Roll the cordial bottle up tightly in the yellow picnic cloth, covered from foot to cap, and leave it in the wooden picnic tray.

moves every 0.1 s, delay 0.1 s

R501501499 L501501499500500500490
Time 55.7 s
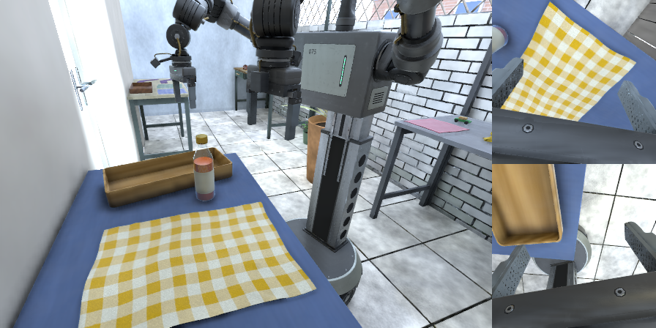C527 R446554474500600500439500579110e465470531 L513544379500600500561500421110e576465386

L500502500500503501500
L499504501500508502500
L497507503499515504500
L494510505499523506500
L492513508498532508500
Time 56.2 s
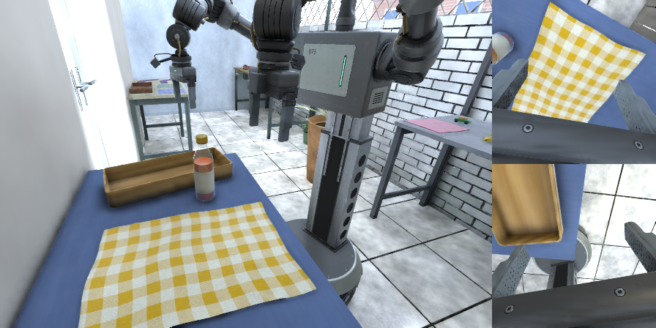C527 R446554474500600500439500579110e465470531 L512546380496600499548501412100e577465385

L490515510496539511500e511500492
L489516512494544512500e511500493
L488516512493546512500e509502493
L488516512491545512500e507510489
L488517511489545513500e507513487
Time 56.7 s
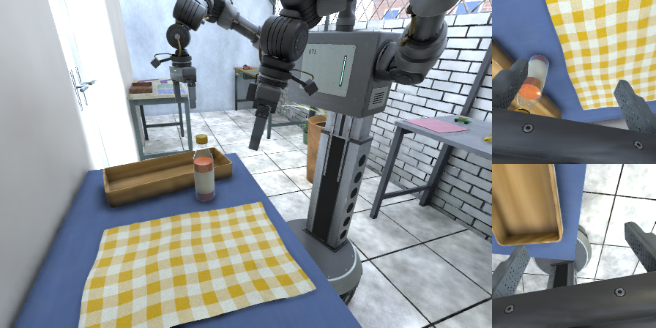C527 R446554474500600500439500579110e465471531 L506553386477597500475494403100e582467380

L488517511487544513500
L488516511485543513500
L488516512482542513500
L488516513480542513500e500516492
L488516512479541513500
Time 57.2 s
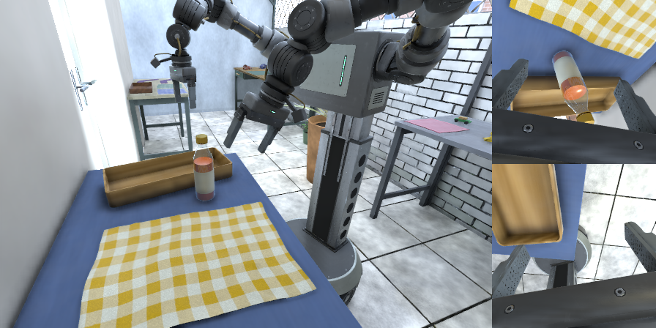C527 R446554474500600500439500579110e465470531 L499562393455589501420461454100e585473375

L488516511477540513500e500522490
L489515511475538513500e497521492
L489516512474537513500e495518495
L488515512472537513500e496518495
L489516512470536513500e497526493
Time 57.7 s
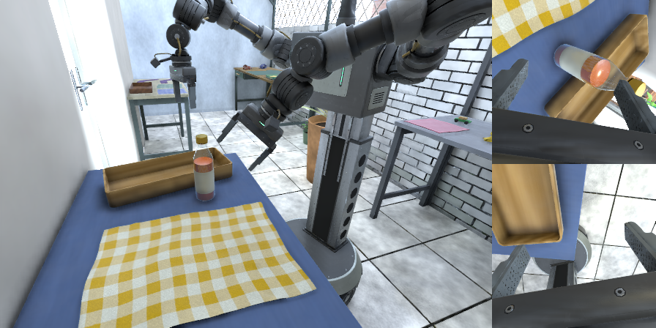C527 R446554474500600500439500579110e465470531 L493569400437578503428440534100e584484370

L489515512468534514500e496526494
L489515511467532514500e495529495
L489514511467530514500e497529495
L490514511467528513500e497530496
L492512509471523511500e499532496
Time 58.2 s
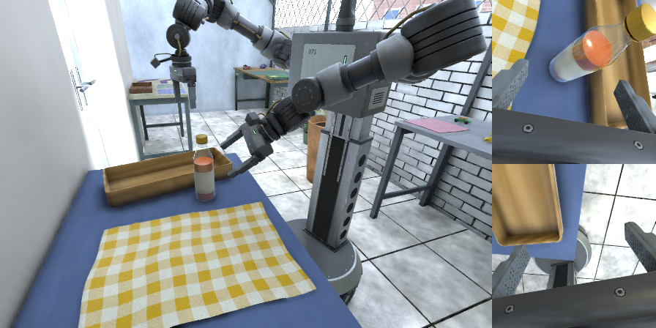C527 R446554474500600500439500579110e465471531 L487576406421562504479468592100e583499367

L494510507476518509500
L496508505483513507500
L498505503490508505500
hold
L500501500499501501500
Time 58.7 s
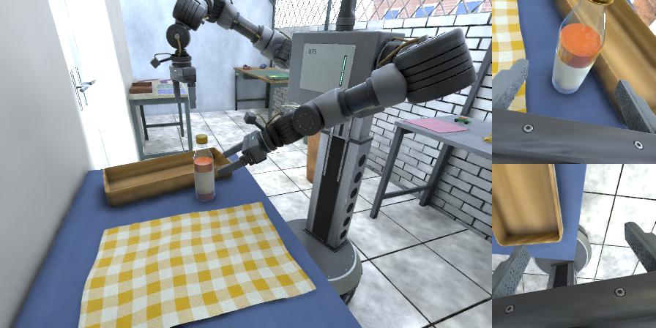C527 R446554474500600500439500579110e465470531 L484580409415553505506499600100e583510365

hold
hold
L501502499500500500500
hold
L499502499
L494504500
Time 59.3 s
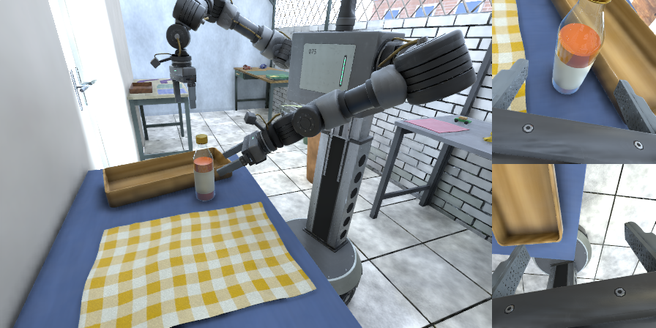C527 R446554474500600500439500579110e465470531 L484580409415552505506500600100e583511365

L487509500
L478515500
L472518500500500500480
L472518501
L477516501
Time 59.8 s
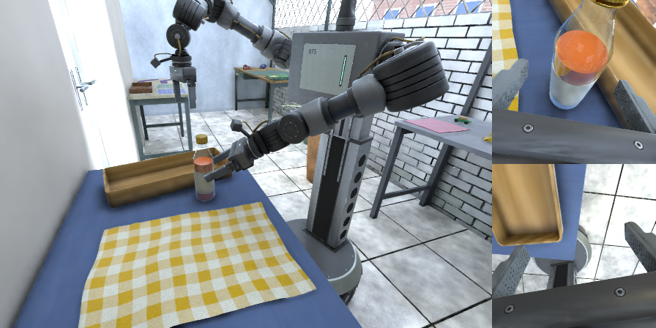C527 R446554474500600500439500579110e465470531 L473586410415552505506500600098e576515369

L485511500
L492506500
L497503499
hold
hold
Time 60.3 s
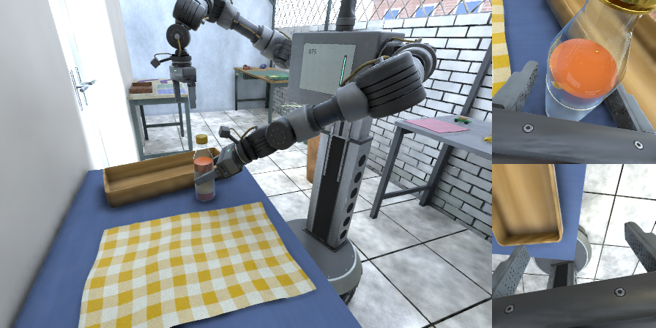C527 R446554474500600500439500579110e465470531 L467590410415552505506500600080e570520373

L501501500500500500460
L501500500500500500460
L501500499500500500460
hold
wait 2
L501501499500500500460
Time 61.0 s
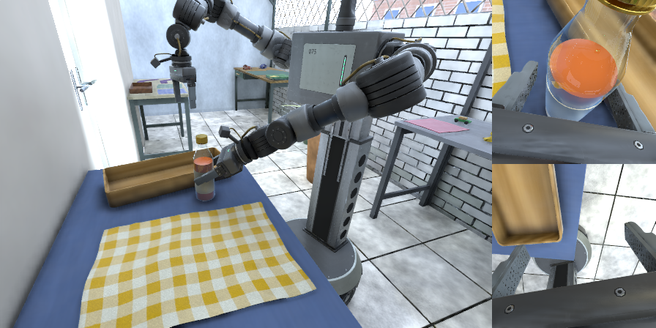C527 R446554474500600500439500579110e465470531 L467590410415552505506500600076e570520373

L501501500500500500460
L501501499500500500490
L501501499500500500490
L501500499500500500490
L502495499
Re500499503 L504487499e500485499
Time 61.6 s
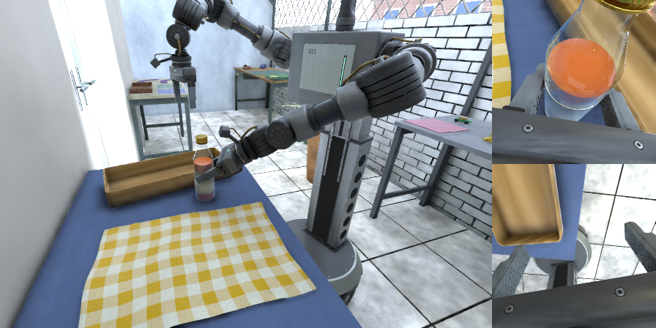C527 R446554474500600500439500579110e465470531 L467590410415553505506500600057e570520373

L505474499e503477497
L508467500e506472496
L510461499e509470495
L509462499e508469497
L507469499
